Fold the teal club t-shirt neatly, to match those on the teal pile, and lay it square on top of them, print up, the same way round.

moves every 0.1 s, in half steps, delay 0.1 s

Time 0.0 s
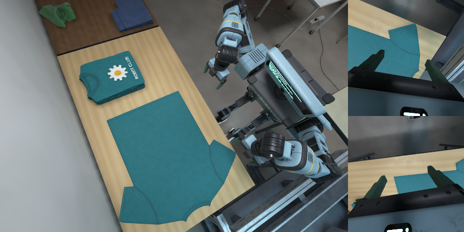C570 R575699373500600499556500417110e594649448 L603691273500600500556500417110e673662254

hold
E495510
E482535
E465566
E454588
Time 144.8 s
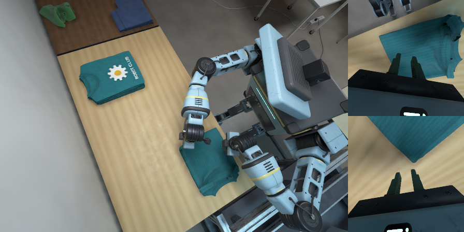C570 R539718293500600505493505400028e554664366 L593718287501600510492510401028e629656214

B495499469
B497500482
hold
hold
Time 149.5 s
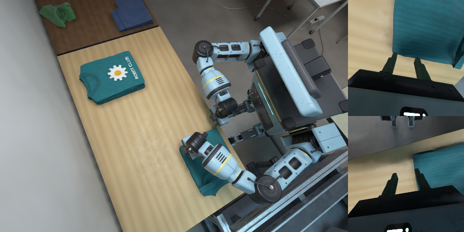C570 R586732321503600496547495412046e556673395 L545731279503600496547495412046e604663235

R518522468494500498500 L486524527494500498500
R514518475496500499500 L490520520496500499500
R510514480 L494514515
R505508489498500499500 L496508507498500499500
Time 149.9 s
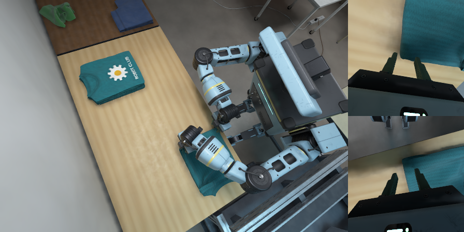C570 R590737313504600492547491412046e557678389 L542737285505600492547491412046e599666243

hold
hold
hold
hold
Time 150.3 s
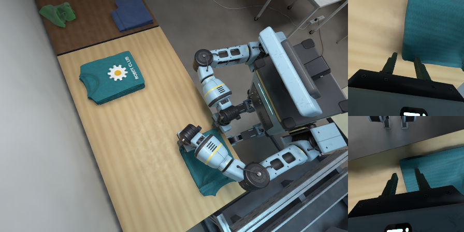C570 R591738312505599491547490412046e557679388 L542738286505599491547490412046e599666245

R500502500 L501502498
R501506498 L501506496
R503508497 L504508495
R503510497 L504510495
R501510496 L504510495
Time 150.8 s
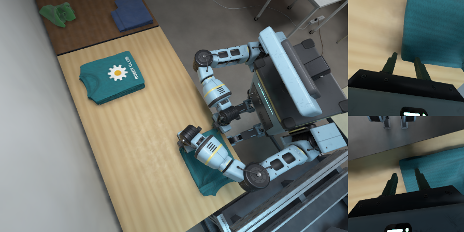C570 R591739312505599491547490412046e557679387 L542739285505599491547490412046e599667244

R501510496 L503510497
R502510499 L503510497501500502500
R502512499 L503512497
R501512498 L501512498
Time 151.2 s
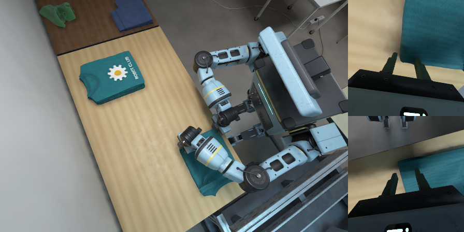C570 R592741311505599491547490412046e558681387 L543741284504600491547490412046e599668243

R500512500 L500512500
R500512500 L500512500
R500512500 L500512500
R500512500 L500512500
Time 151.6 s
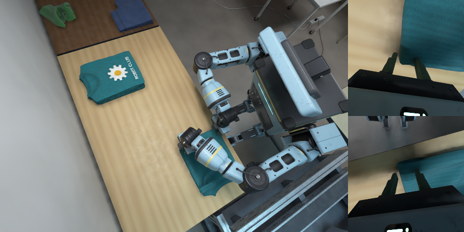C570 R592744311505599491547490412046e558682386 L543743284504600492547491412046e600670242

R500510500 L500512500
R500510500 L500510500
R500512500 L500512500
R500512500 L500512500
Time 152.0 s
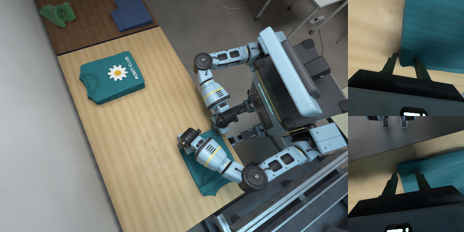C570 R592746311505599491547490412046e558684386 L543746284504600492547491412046e599671243

R500512500 L500512500
R500510500 L500512500
R500512500 L500512500
R500512500e501500498 L500512500
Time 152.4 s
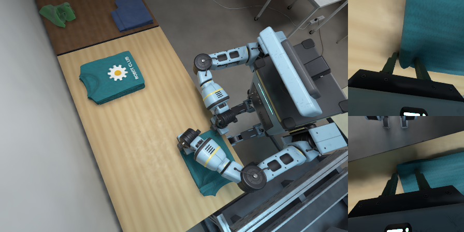C570 R592748311505599491547490412046e558685386 L543748284504600492547491412046e599673243

R500512500 L500512500
R500510500 L500512500
R500498500 L500498500
hold
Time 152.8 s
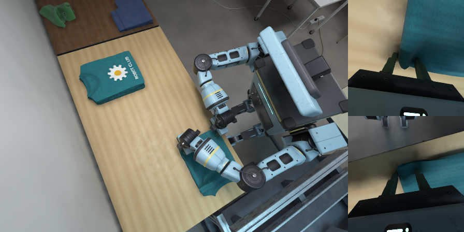C570 R592750311505599491547490412045e559686386 L543750284504600491547491412047e599673243

hold
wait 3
R498502499
R498504499 L500504500
R500504500 L500506500
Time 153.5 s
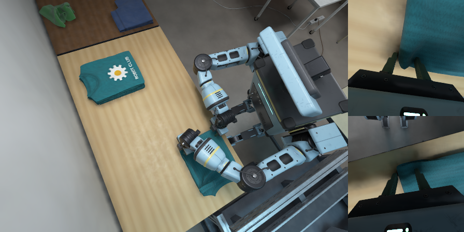C570 R592750311505599491547490412046e558685386 L543749284504600491547491412047e599673243

R500504500
R500506500 L500506500
hold
L501506498
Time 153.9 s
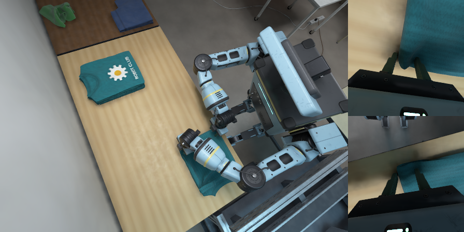C570 R592750311505599491547490412046e559686386 L543750284504600491547491412047e599674243

R500506500
R501506498501500498495 L501508498501500498494
hold
R501506498502500501493 L501506496500500500490
R501506496 L501506496
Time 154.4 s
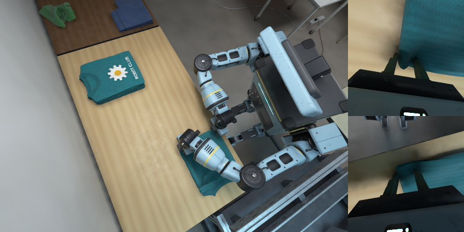C570 R592750310506599490547489412035e559686386 L543750283505599491547490412036e599674244

R501506498502500501493 L501506496502500501492
R501506498 L501508496
R501508498502500501494 L501508498502500501495
R501506498 L501506496
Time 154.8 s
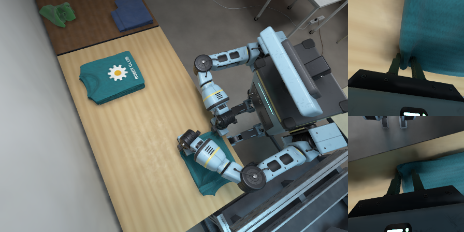C570 R593750310505599490547489412024e559686385 L543750283504600491547490412024e600674243

R501506498502500501494 L501508496502500501493
L503508497
R501506496500500500492 L503506497500500500494
R501506496
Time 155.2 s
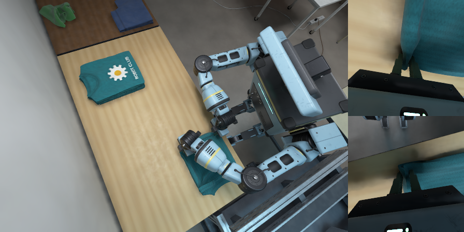C570 R593750309505599491547490412014e559686385 L544750282504600491547490412014e600673242

R503508497502500501493 L501508496500500500493
R503506497502500501493 L501508496502500501493
hold
R500506500501500498500 L501508496501500498500
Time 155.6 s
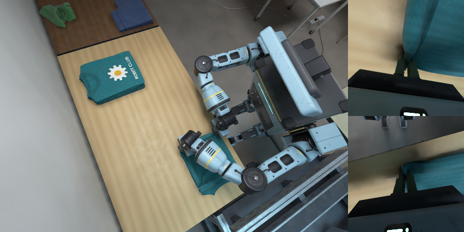C570 R593750309504599491547490412008e559686384 L544750282503600492547491412009e600673241

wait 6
R500508500
L501506496
R500506500
L501508496
hold
R500508500
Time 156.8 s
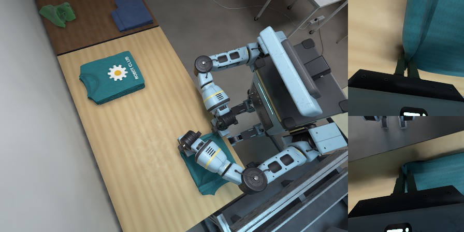C570 R593750309505599491546489412008e559686384 L544749282504600492546491412009e600673241

hold
R500506500
hold
hold
R500508500
hold
R500506500
hold
hold
R500508500
hold
R500506500
hold
hold
R500508500
hold
R500506500
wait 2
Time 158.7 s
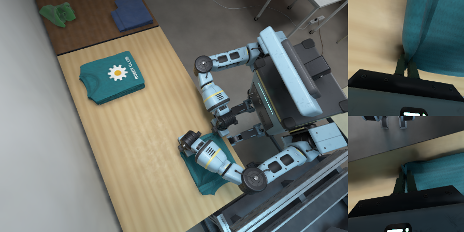C570 R593750309505599491546489412008e559686384 L544749282504600492546491412009e600673241

hold
R500508500
hold
R500506500
hold
hold
hold
hold
hold
hold
R500508500
hold
R500506500
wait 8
R501502498502500501500 L501504498
R501494496 L499498498
R502488494 L499488496
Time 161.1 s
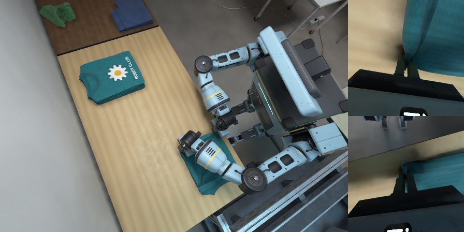C570 R593749308505599491546490412007e559686383 L544749282504600492546491412009e600673241

R503480497 L501480496
R503472497 L501472496
R501468496501500502500 L501468496
R501462496 L499462496
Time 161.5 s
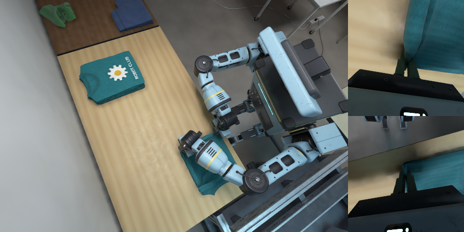C570 R593745308505600492546490412007e559684382 L544746281504600492547491412009e601671240

R501458496 L499458496
R499452498502500501500 L499452498502500501500
R501448498 L500448500e506468493
R499446498502500501500 L498444499502498501500
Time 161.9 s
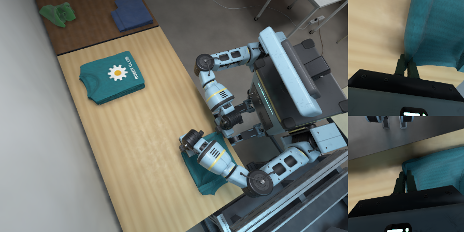C570 R594736307504600493546492412007e559679381 L544737280504600492547491412009e602667238

R498446499504498501500 L496444499504498501500
R495444503 L494446500
R493444504504500501500e498458499 L493444502504500501500
R490444505504500501500 L493442504503500503500
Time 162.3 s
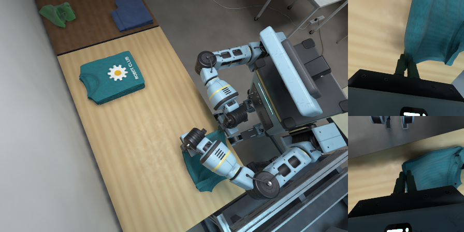C570 R593724307503600495547494412007e559672380 L543725280503600494547493412009e603661237

R492442506506498502500 L493442504503498503500
R490444505505498504500 L493442504505498504500e504472501
R490446505505498504500 L491446503e505470504
R489446507 L491446503504498501500e500472506
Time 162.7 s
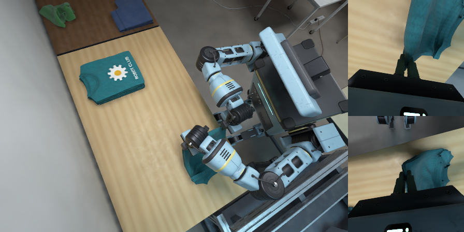C570 R591712308501600498548498412007e559663379 L542712281501600497548497412009e604656237

R488446507504498501500 L490448505504498501500e498480508
R486448506504498501500e502480499 L489448503504498501500e500478508
R488448507503496503500e503470503 L489448503503498503500
R487450509503496503500e507454506 L489450501503496503500
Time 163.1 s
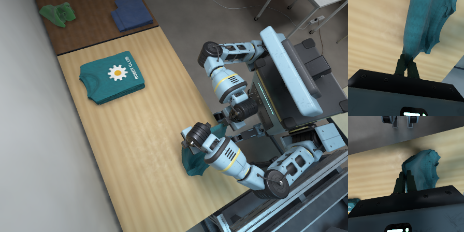C570 R588700309500600501549501413007e559657380 L540700282500600500549500413009e604650239

R485446510503494503500e511440512 L489446501503494503500e502482507
R481448509504492501500e511448514 L487446500503492503500e499478512
R480454513506492502500e511456514 L488456499504492501500e496484513
R478448512503492503500e512450516 L487448496503490503500e500474515
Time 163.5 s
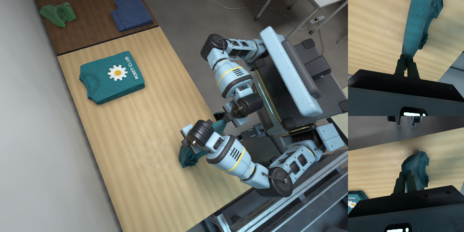C570 R585689311498600503553504415007e561647382 L537690282498600503553503415009e604646241

R477450514504490501500e512456516 L488450497504490501500e499476516
R477452514504490501500e512460516 L488452499504490501500
R475456513503488503500e513460519 L486454498503488503500
R475460514503488503500e514464517 L488460497501488502500
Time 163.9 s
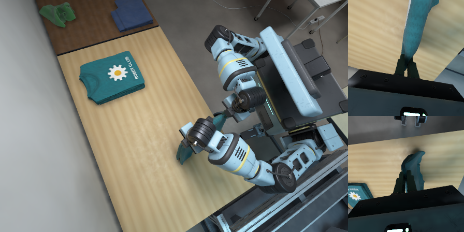C570 R580678314496600506558507419007e564637385 L535679281497600505558506419009e604641245

R478462512502490501500e514466515 L491462495501490502500
R478466510502492501500e514466515 L490466497501492502500
R481470509501492502500e512474510 L490470497501492502500
R485476508501492502500 L492476498501492502500
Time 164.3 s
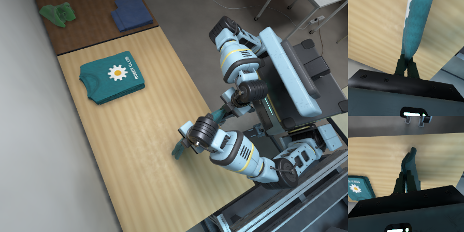C570 R575670317495600507564509424007e567629388 L532671280495600506564508424009e603638248

R486480506502494501500 L494480498502492501500
R488482505502494501500 L496484499502494501500
R492488506 L496488499
R497494503499498502500
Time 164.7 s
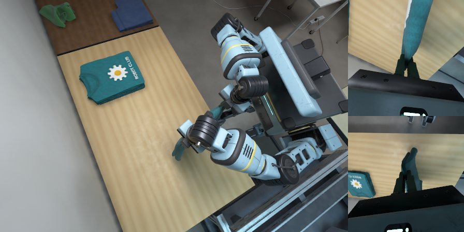C570 R572666318494599508568510427007e568627389 L531666280494600507568510427009e603636251

hold
hold
L500500500500498500500
hold
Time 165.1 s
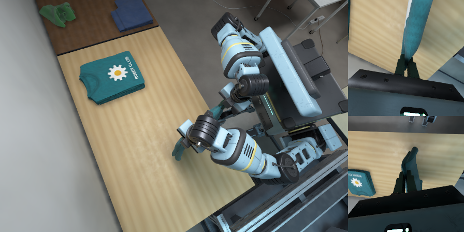C570 R572665319493599507568510428007e568627390 L531665280493600507568510427009e603636252

hold
hold
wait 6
R495496503500498500500 L500496500501498502500
R493494504502494501500 L500492500
